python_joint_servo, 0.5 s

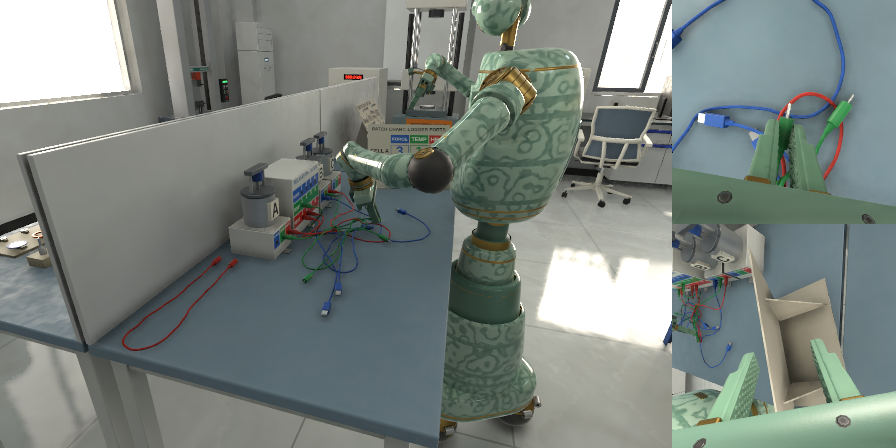R joints -15 68 51 106 -111 121 141, 353 -458 314, 35 55 -75, 26 -83 -49, 50. L joints 48 56 -61 107 119 -103 -99, 354 235 57, -28 -30 -91, -13 95 -28, 11. Torso joints 386. Base. Camera 148 1287 499, 27 -87 -40, -95 -30 1
right.servo_j([-0.259, 1.184, 0.894, 1.857, -1.939, 2.105, 2.461])
right.gripper.move(0.050)
left.servo_j([0.834, 0.975, -1.070, 1.874, 2.083, -1.789, -1.730])
left.gripper.move(0.011)
torso.move(0.386)
base.move(0.000, 0.000, 0.000)

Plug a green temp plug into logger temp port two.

left.servo_j([0.846, 1.034, -1.047, 1.923, 2.011, -1.617, -1.333])
left.gripper.move(0.000)
